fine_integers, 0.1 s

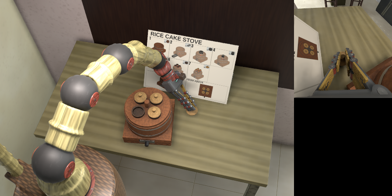R 681 -135 825, -10 -70 -70, -99 0 14, 15. Base. Camera -142 -547 2368, 41 34 -85, 53 -84 -8
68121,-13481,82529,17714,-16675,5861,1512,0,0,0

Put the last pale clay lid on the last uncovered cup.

68135,-13462,83387,17726,-16688,5869,1048,6,10,2
